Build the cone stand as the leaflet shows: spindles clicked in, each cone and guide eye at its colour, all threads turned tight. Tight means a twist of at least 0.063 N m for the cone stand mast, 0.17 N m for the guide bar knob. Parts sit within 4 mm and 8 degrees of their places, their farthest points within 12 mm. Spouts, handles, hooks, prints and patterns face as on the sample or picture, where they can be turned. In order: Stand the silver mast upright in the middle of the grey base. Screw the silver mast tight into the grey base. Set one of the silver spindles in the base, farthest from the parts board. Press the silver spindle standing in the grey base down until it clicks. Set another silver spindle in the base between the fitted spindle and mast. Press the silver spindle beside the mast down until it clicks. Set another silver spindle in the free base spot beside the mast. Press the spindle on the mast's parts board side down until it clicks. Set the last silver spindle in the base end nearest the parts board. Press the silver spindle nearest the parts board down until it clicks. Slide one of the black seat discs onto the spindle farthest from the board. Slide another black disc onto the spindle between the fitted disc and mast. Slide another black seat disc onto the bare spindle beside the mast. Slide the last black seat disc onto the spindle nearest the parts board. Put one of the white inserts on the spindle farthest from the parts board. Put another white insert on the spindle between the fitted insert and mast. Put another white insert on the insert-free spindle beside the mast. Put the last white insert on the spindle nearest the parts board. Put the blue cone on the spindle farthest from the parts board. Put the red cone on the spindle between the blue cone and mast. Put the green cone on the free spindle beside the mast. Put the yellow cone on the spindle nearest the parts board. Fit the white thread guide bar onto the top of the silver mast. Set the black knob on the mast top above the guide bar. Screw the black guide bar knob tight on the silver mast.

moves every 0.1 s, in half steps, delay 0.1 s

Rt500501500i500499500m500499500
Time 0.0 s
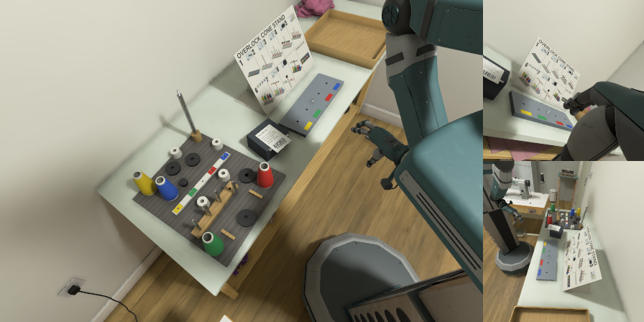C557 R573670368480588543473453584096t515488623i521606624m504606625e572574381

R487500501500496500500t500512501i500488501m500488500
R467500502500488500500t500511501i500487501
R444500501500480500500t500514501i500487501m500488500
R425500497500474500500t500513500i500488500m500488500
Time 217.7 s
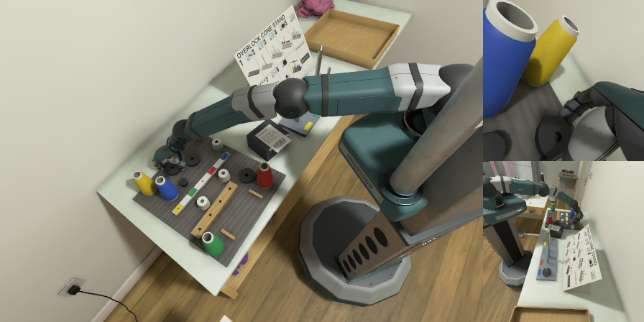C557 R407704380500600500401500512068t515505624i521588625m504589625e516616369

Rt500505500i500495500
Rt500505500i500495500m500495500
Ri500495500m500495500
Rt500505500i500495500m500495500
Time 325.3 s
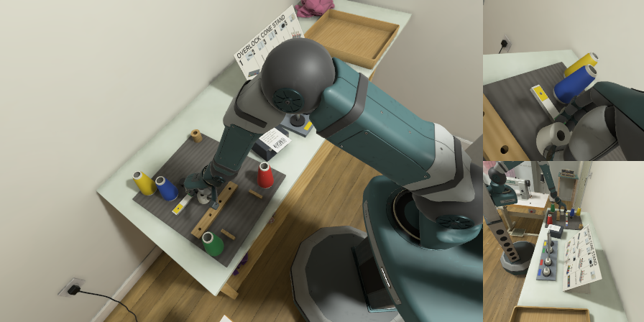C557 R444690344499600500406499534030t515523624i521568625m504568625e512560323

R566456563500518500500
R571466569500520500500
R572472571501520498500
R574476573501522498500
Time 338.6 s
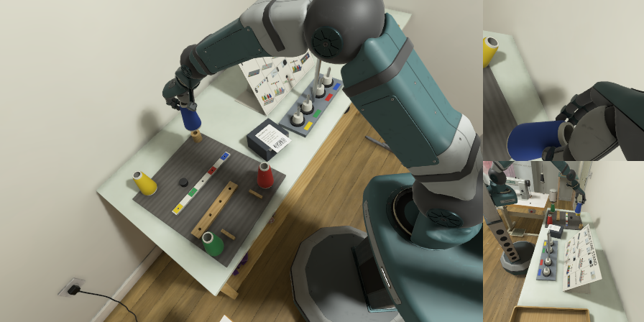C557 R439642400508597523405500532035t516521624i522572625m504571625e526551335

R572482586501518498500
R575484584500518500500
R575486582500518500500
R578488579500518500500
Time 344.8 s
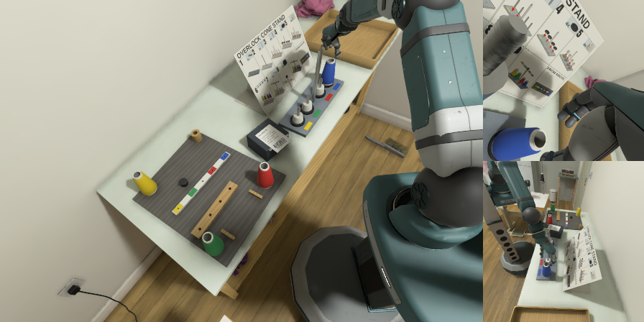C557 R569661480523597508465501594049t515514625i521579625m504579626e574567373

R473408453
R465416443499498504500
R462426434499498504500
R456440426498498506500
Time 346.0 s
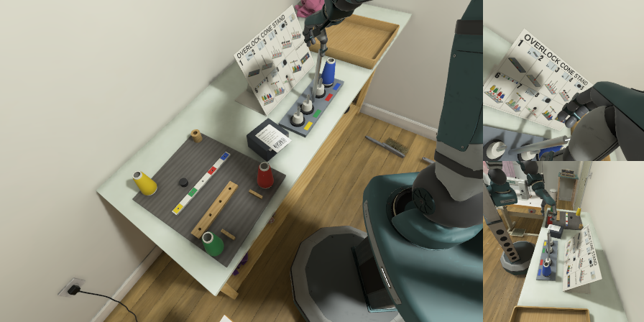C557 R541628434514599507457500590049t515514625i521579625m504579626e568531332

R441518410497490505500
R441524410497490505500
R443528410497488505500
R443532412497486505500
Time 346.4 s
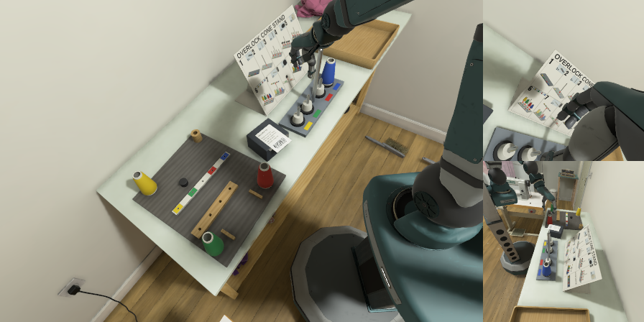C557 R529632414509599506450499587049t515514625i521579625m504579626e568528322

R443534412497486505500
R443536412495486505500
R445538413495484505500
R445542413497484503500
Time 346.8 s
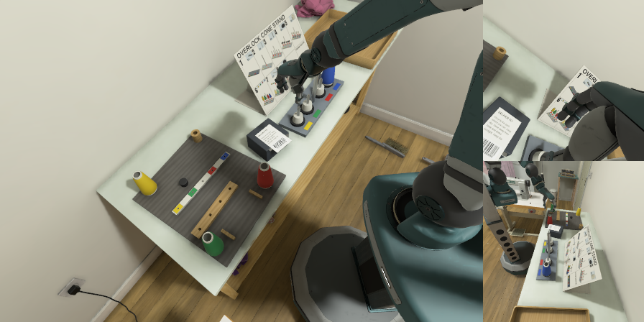C557 R518640395506600505442499581049t515514625i521579625m504579626e567527316

R444546415497484505500
R446552417495484505500
R449558420495482503500
R452566425495484503500
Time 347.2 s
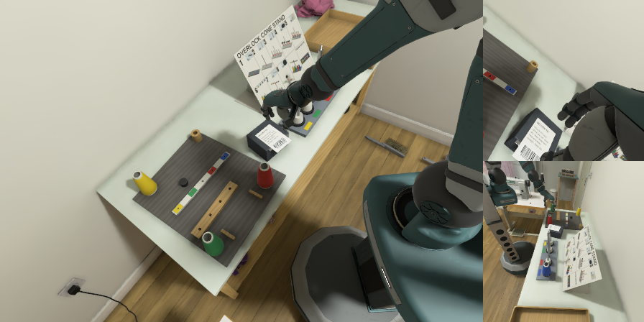C557 R507650378502600503432500573049t515514625i521579625m504579626e562527316

R456572432497484503500
R464572447497488503500
R475570462498492501500
R485558477
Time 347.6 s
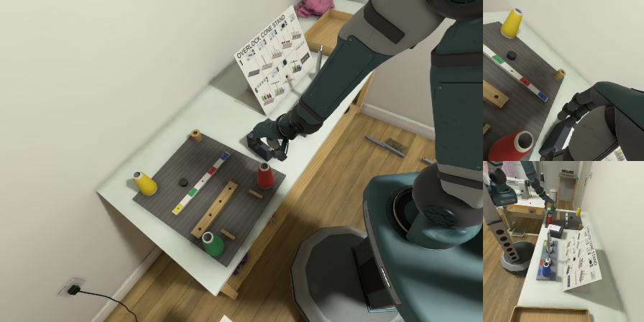C557 R498665364501600501424500565049t515514625i521579625m504579626e550532323

R491544487499498502500
R495522495
R499506498500500500500
hold
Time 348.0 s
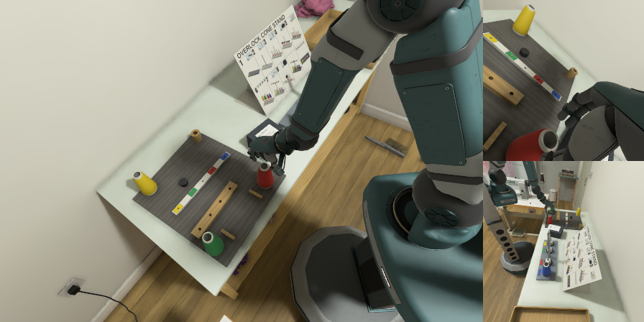C557 R496674361500600500423500564049t515514625i521579625m504579626e541538328

hold
R500512500
R500524500
R500532500
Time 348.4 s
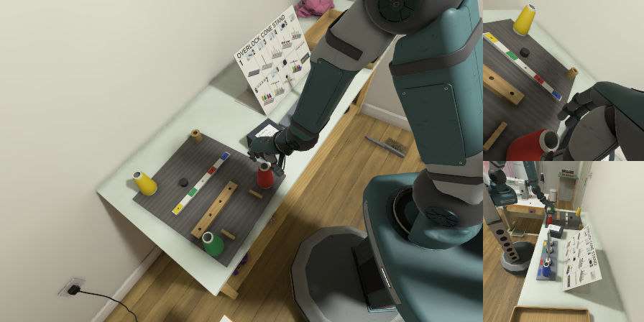C557 R496675361500600500423500563049t515514625i521579625m504579626e541538329

R500536500
R500532500
R500524500
hold
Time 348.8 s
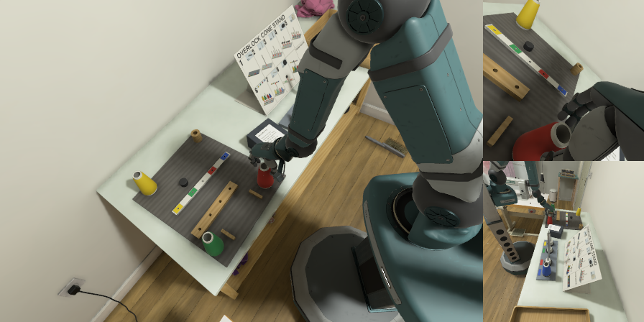C557 R496682361500600500423500563049t515514625i521579625m504579626e535544333

hold
R500500500
Rt500505500i500495500m500494500
hold
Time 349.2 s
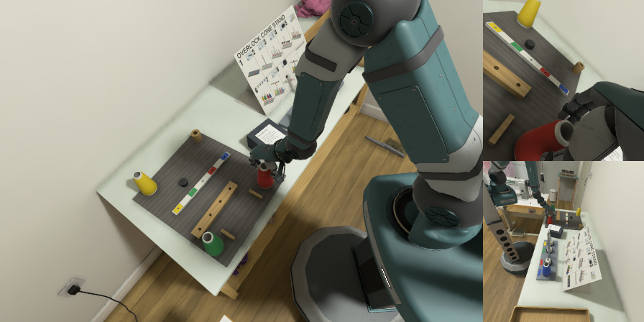C557 R496684361500600500423500564049t515515625i521579625m504579626e534545334

Rt500505500i500495500m500494500
Rt500505500i500495500m500494500
Rt500504500i500495500m500494500
Rt500499500i500495500m500494500
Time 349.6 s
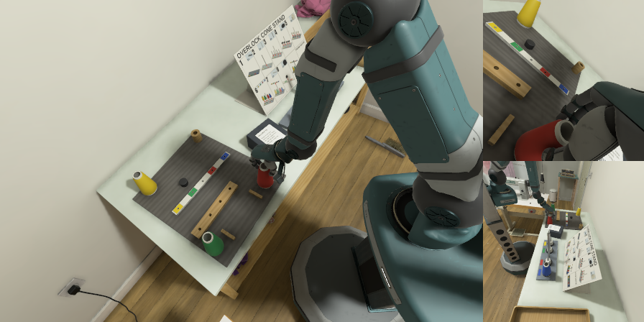C557 R496684361500600500423500564037t515520625i521573625m504571626e534545334

Rt500503499i500499499m500499499
Rt500507499i500498500
hold
Rt500508499i499497500m501498499
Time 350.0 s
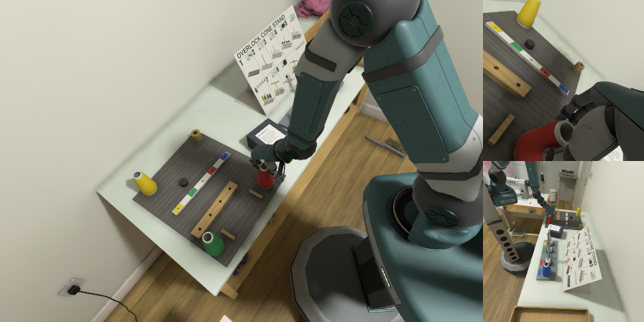C557 R496684361500600500423500564036t515520624i521572625m504571625e534545334

Rt501506499m501497499
hold
Ri500496499
hold
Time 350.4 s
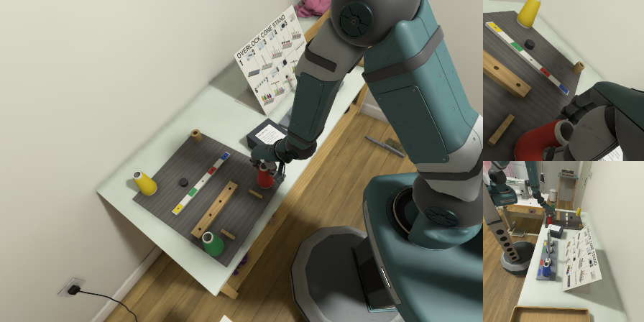C557 R496684361500600500423500564035t515521624i521572626m504571625e534545334

hold
R500476500
R501450502
R505430505500502500500
R508418510500504500500
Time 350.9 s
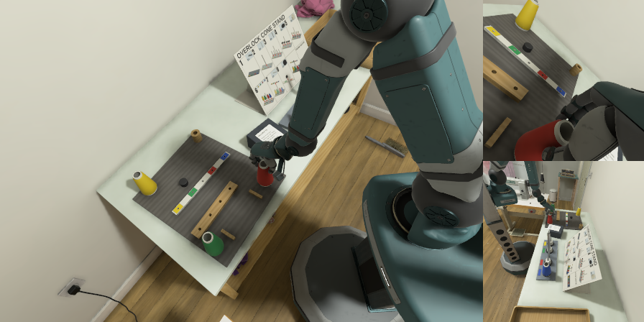C557 R496679361500600500423500564035t515520624i521572625m504570625e538541331

R511406520500506500500
R517400529500510500500
R525402540500512500500
R530408549501516498500
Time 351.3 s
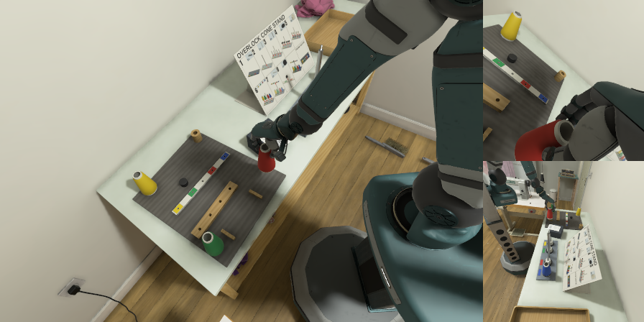C557 R499659365500600500426500567035t515520624i521572625m504570625e554530319

R535414561500518500500
R540420567500520500500
R543426572501520498500
R545432578501522498500
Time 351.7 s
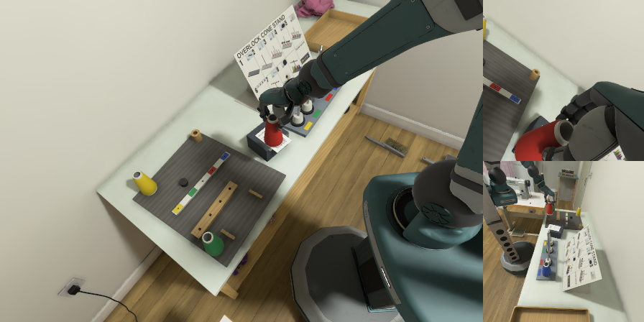C557 R506640377500600500436500576035t515520624i521572625m504570625e568525310

R550440584500522500500
R553446587500522500500
R555452589501522498500
R555456589501520498500
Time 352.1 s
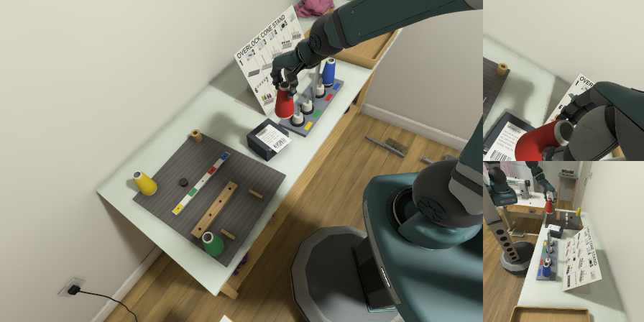C557 R515627394500600500449500586035t515520624i521572625m504570625e571525308

R556460592502520501500
R558464592502520501500
R558466592500520500500
R558468594500518500500
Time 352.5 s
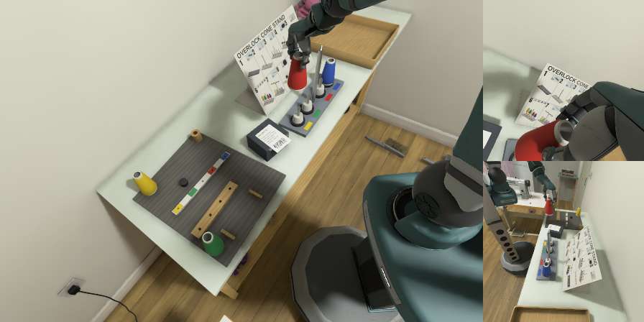C557 R527618413500600500463500593035t515520624i521572625m504570625e571526314

R558470594502516499500
R560472593502516499500
R560476593502516501500
R560482595502516501500
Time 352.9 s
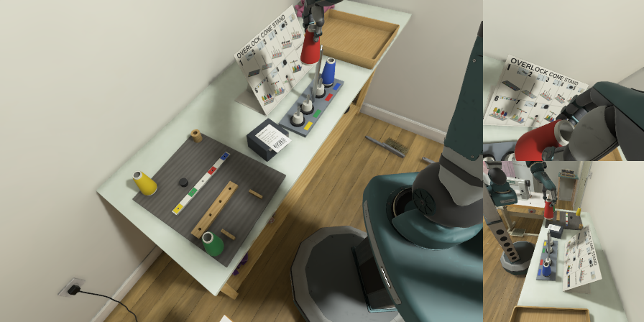C557 R538611433500600499475501597035t515520624i521572625m504570625e570529325

R560492595500514500500
R558504592500512500500
R553520582502510501500
R545536570502508501500
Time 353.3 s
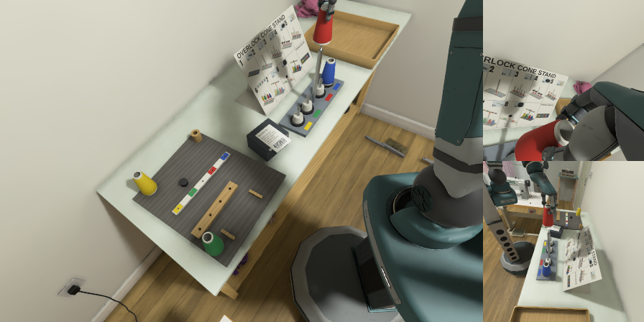C557 R551609453500600499486501599035t515520624i521572625m504570625e571535340

R534556551502506501500
R522572533502504501500
R512588518
R506600508
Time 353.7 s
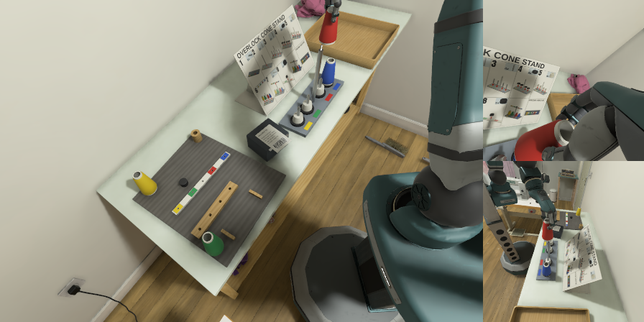C557 R558620465500600499491501600035t515520624i521572625m504570625e572543352

R502608501
R500606500
R501596498
R501582498
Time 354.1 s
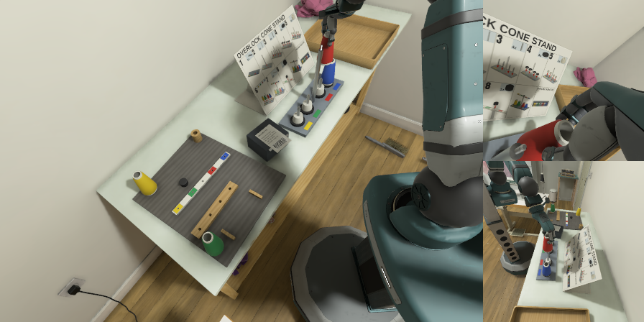C557 R559643466500600500492500600035t515520624i521572625m504570625e572550360

R501564498
R500546500
R500524500
hold
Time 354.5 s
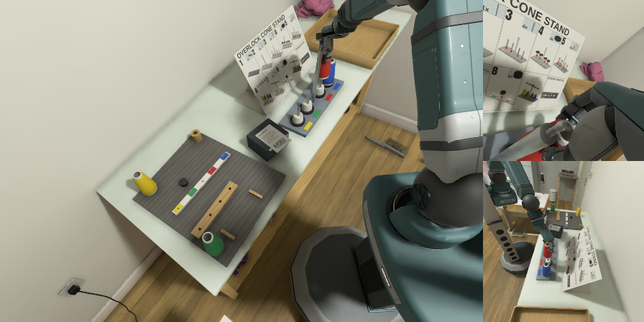C557 R559658466500600500492500600035t515520624i521572625m504570625e571556365

hold
hold
R500502500499502502500
R502508501499504502500
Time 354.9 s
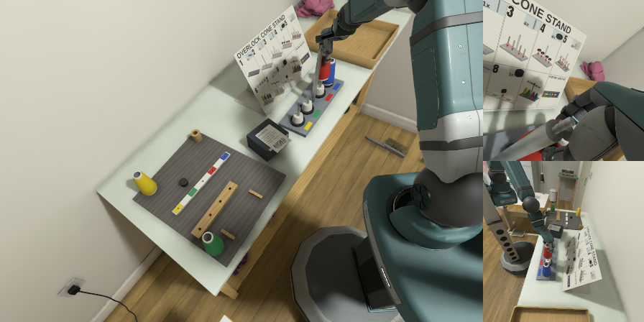C557 R559659466500600500492500600035t515520624i521572625m504570625e571556365

R502512501t499506499m499498500
R502516501
R500526500
R500534500
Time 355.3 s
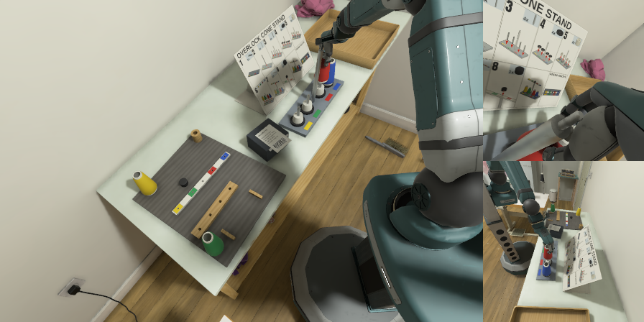C557 R559662466499600500493500600035t514521624i521572625m503571626e571557366

R500542500
R500546500
R500548500
R500548500
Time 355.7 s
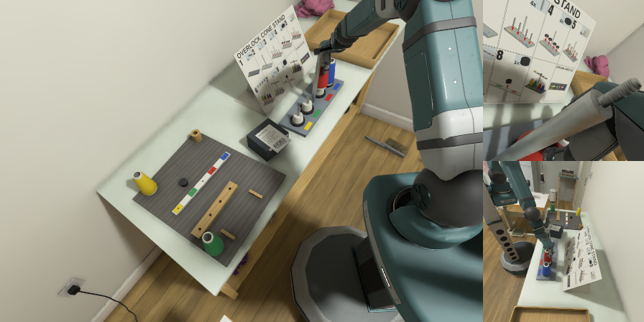C557 R559672466499600499493500600035t514521624i521572625m503571626e571562370

R500540500
R500528500t501505499i500497499
R499514498t500502500i500499500m500499500
Rt500499500i500501500m500501500
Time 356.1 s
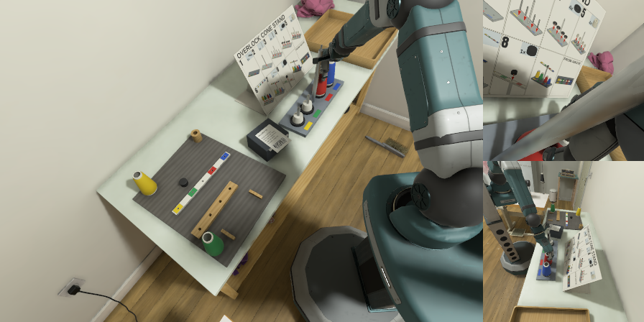C557 R559680466499600499493500600035t514520624i521572625m503571626e571567373

R500500500t500497500i500503500m500504500
Rt500495500i500505500m500506500
Rt500494500i500506500m500508500
Rt501497500m501505500
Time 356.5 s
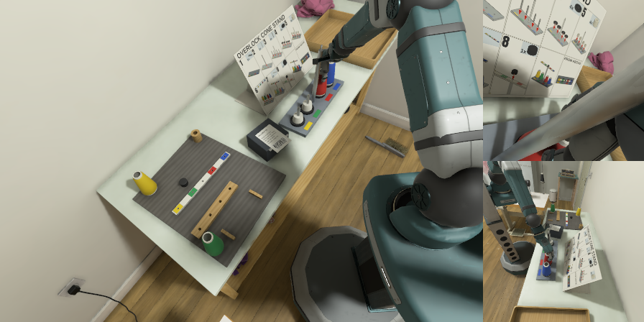C557 R559680466499600500493500600043t514517624i521576625m503575626e571568373

hold
hold
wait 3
R500480500
R500458500
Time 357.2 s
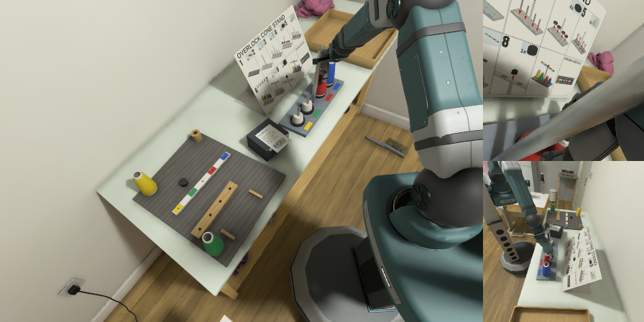C557 R559680466499600500493500600049t515515624i521579625m504579626e571568373

R501434498
R501416498
R499404498
R497398495
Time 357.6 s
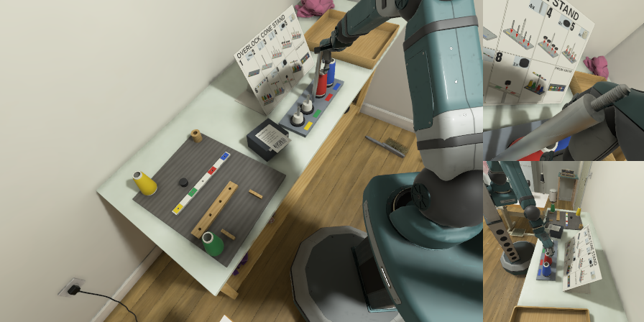C557 R559667466499600500493500600049t515515624i521579625m504579626e571560368

R492396490
R487398480498498499500
R476408465498496499500
R466420449500494500500
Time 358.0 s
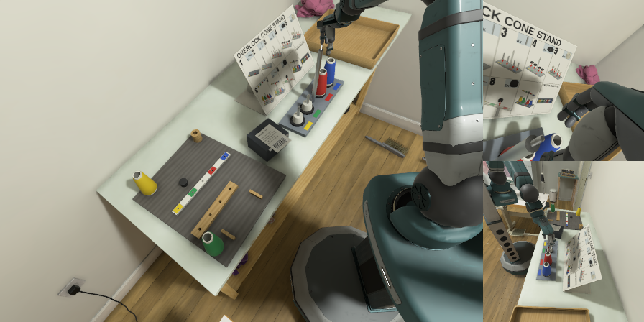C557 R558644464499600500493500600049t515515624i521579625m504579626e571549359

R455436434500490500500
R450450424498488499500
R446464417498488499500
R442478414500486500500
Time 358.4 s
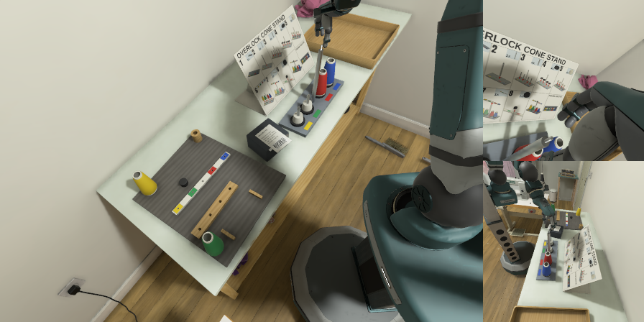C557 R549630450499600500486500599049t515515624i521579625m504579626e570538344

R439488411500484500500
R439494411498484499500
R439502411498484499500
R437508411498482499500
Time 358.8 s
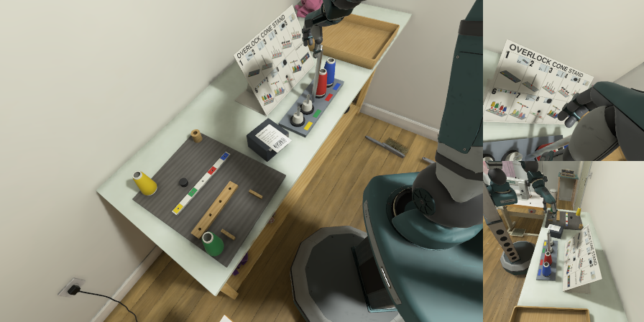C557 R537626431499600500475500597049t515515624i521579625m504579626e568531330

R437512411498480499500
R437514411500480500500
R437518411500480500500
R437520411498478499500
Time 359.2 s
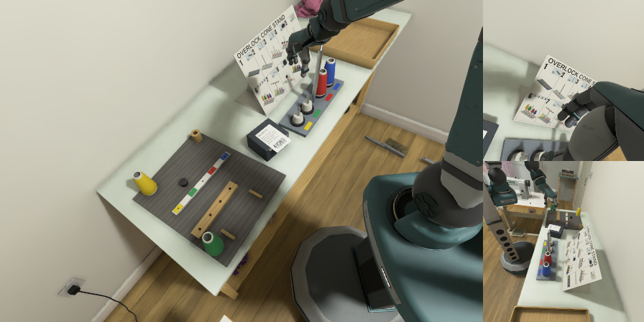C557 R524628412500600500461500592049t515515624i521579625m504579626e568527319

R439522411498478499500
R439524411499478502500
R437524409499476502500
R437524409498474499500
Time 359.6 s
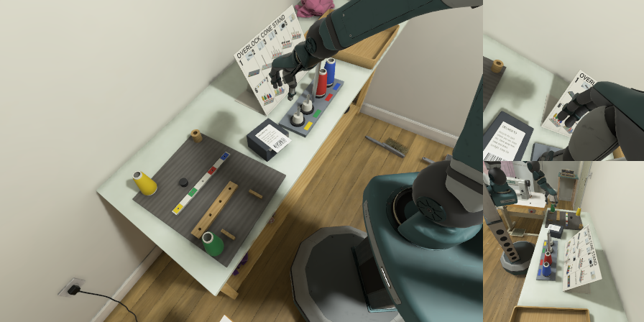C557 R512633393500600500447500585049t515515624i521579625m504579626e568526313

R437526411498474499500
R437526411500474500500
R437526409499472502500
R437526409499472502500
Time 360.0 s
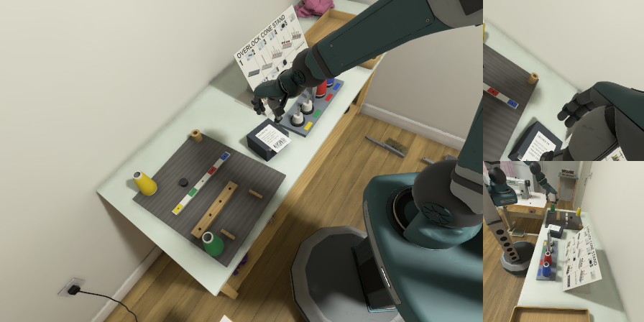C557 R500639375500600500431500573049t515515624i521579625m504579626e567526310

R435526408498472499500
R435526408498472499500
R437526409499472502500
R438524407499472502500
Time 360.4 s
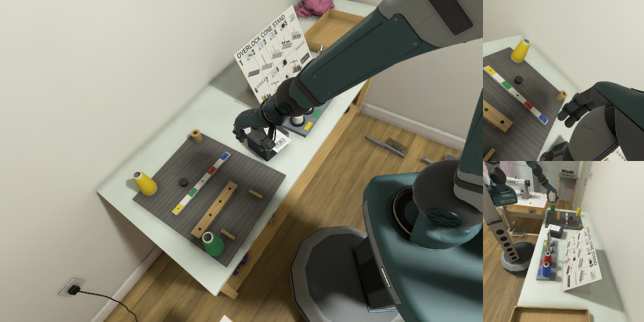C557 R488644356501600500417501557049t515515624i521579625m504579626e562526309

R438526405499472502500
R438526407500472500500
R438526407500472500500
R438526407499474502500
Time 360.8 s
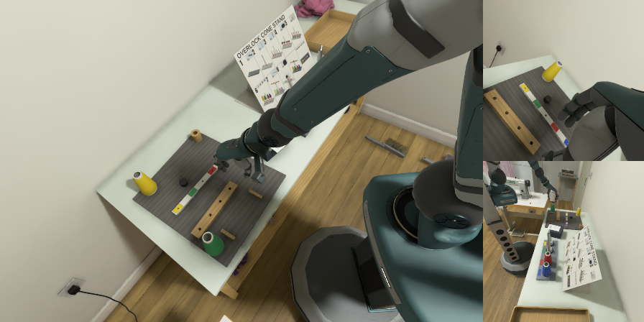C557 R476650337500600500407500538049t515515624i521579625m504579626e554528308

R440530407498476501500
R442536408498476499500
R443546412499478502500
R449554420499480502500
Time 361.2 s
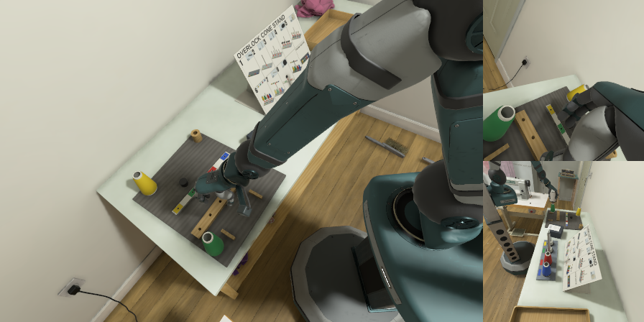C557 R463656318501600500402501520049t515515624i521579625m504579626e543532306

R459560435500484500500
R471562453500490500500
R482554473499494502500
R492542485
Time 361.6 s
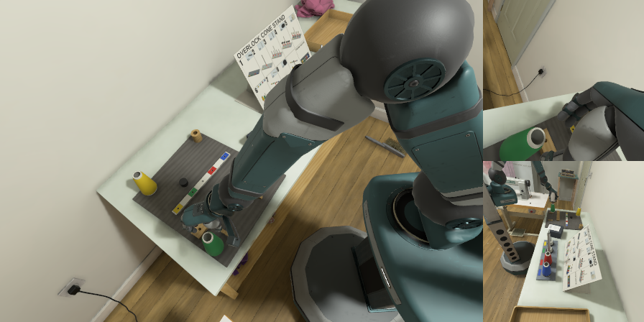C557 R455668305501600501400501508049t515515624i521579625m504579626e528540303

R498524493
hold
hold
hold
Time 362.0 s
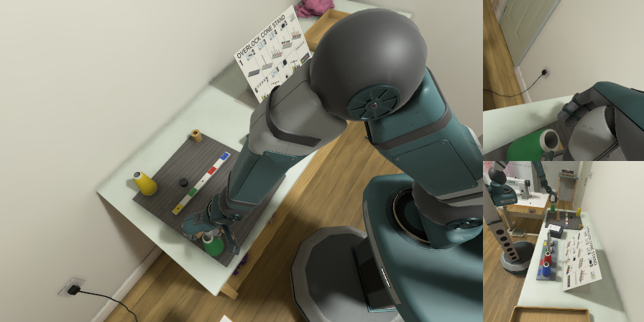C557 R454674303500600500400500506049t515515624i521579625m504579626e523543303

R499510502
R499522502
R500534500
R500538500
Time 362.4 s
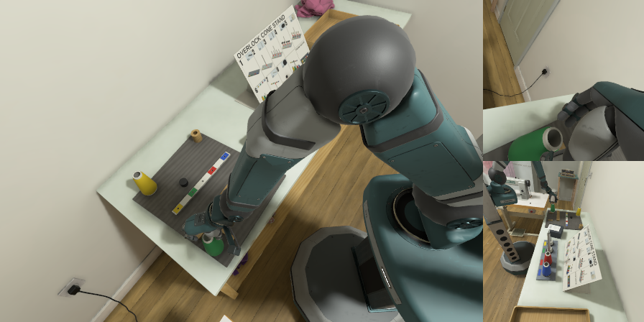C557 R454677304500600500400500506049t515515624i521579625m504579626e521545303

R500532500
R500522500
R500512500
hold
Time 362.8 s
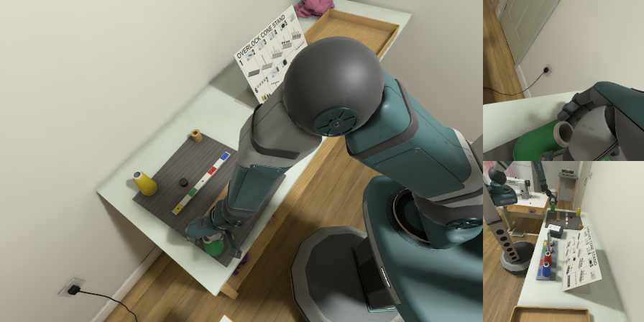C557 R454684304500600500400500506049t515515624i521579625m504579626e517549303

hold
Rt500506500i500495500m500494500
hold
Rt500506500i500495500m500494500
Rt500505500i500495500m500494500
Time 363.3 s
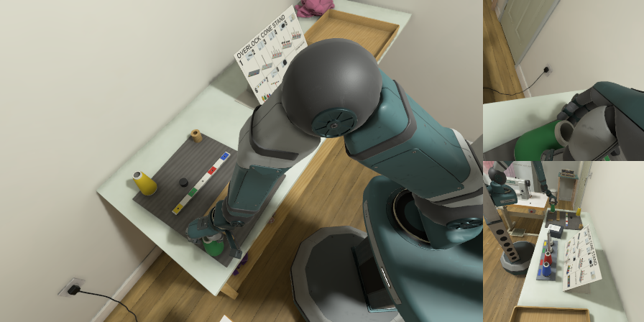C557 R454684304500600500400500506041t515518624i521575625m504575626e516550303

Rt500504500i500495500m500494500
Rt500499500i500495500m500499499
Rt500504499i500498499m500498498
Rt500507499m500498499
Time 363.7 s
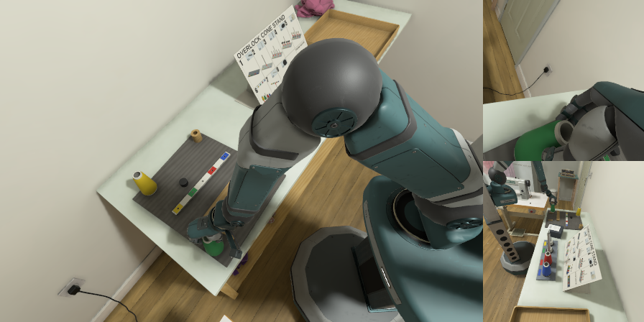C557 R454684304500600500400500506036t515520625i521571626m504571626e516550303

hold
Rt500506499i500498500
hold
hold
R501480502m500497499
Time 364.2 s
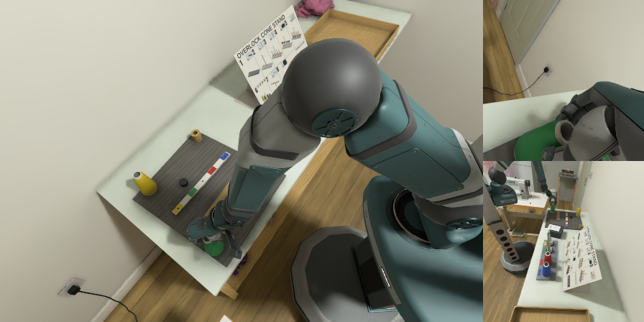C557 R454684304500600500400500506035t515521624i521572625m504571626e516550303

R503460505500502500500
R512446518500504500500
R520438532500508500500i499497499
R534440552500514500500
